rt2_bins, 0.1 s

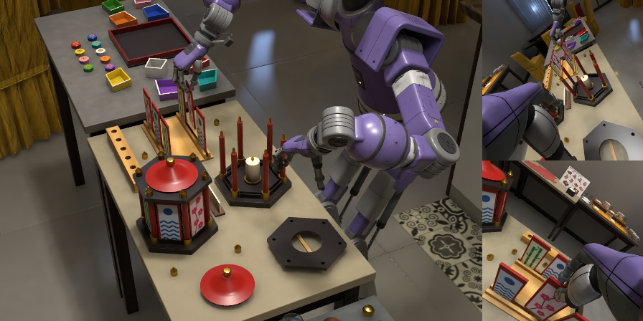R 489 -221 151, 0 0 -100, 100 3 0, 0, tips 17 43 124, 22 58 125, 4 57 123, -10 40 66. L 415 364 223, 0 0 -100, -36 93 0, 96, tips 15 12 123, 21 -106 124, 4 -106 125, -13 -107 122. Base. Camera 1036 1502 1270, -30 -73 -61, -92 39 -2

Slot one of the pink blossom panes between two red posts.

0 123 134 129 128 129 139 255 128 128 128 128 128 128 128 128 128 128 128 128 128 128 128 128 128 128 0 128 128 128 128 128 128 128 128 128 128 128 128 128 128 128
